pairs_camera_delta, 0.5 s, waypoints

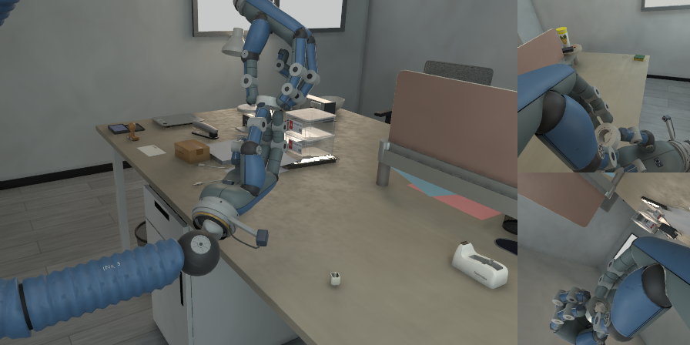R 15 -113 951, 18 -98 1, 36 8 93, 30, tips 27 50 197, 41 103 199, 11 107 200, -19 67 92. L 27 -160 951, -18 98 -1, -91 -16 38, 46, tips 26 -34 198, 42 -105 200, 11 -107 199, -18 -69 90. Camera 625, 2 -93 -37

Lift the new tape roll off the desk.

R: position x=-2 y=-5 z=-3 rotation rx=+0.0 ry=+0.0 rz=+0.0 grip=-17 thumb thumb_x=+0 thumb_y=+6 thumb_z=-1 index index_x=-1 index_y=-3 index_z=+0 middle middle_x=+0 middle_y=-8 middle_z=-2 ring ring_x=+0 ring_y=+2 ring_z=-2 | L: position x=+0 y=+2 z=+1 rotation rx=+0.1 ry=+0.0 rz=+0.1 grip=-15 thumb thumb_x=+1 thumb_y=-15 thumb_z=-2 index index_x=-1 index_y=+8 index_z=-2 middle middle_x=+0 middle_y=+6 middle_z=-2 ring ring_x=+0 ring_y=+0 ring_z=+0
